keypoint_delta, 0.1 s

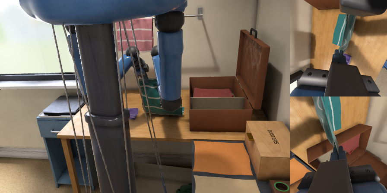R 118 485 1410, 32 85 42, 14 -49 86, 6. L -31 485 1433, 27 86 44, -14 49 -86, 3. Base. Camera 1516, -3 38 92, 100 8 0

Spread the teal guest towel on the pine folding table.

R497514486499503492498509486 L498514487498503492497509485 B500500500
